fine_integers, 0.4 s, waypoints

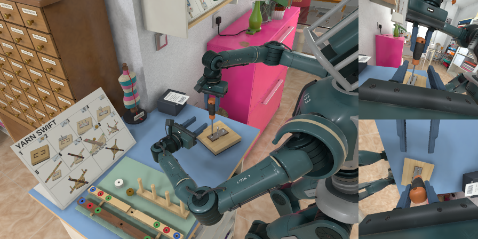R 465 71 210, 0 -1 -100, 98 18 -1, 33. L 467 160 181, -9 -100 2, -100 9 0, 50. Base. Camera -50 834 909, 52 -57 -64, -77 -64 -6
46456,7138,21028,20125,24087,-173,3286,46691,15965,18053,11285,-12320,11505,5003,0,0,0

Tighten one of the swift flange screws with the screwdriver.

46242,7109,20991,7877,30312,-143,16,46672,15994,18075,11278,-12322,11506,5003,-10,0,0
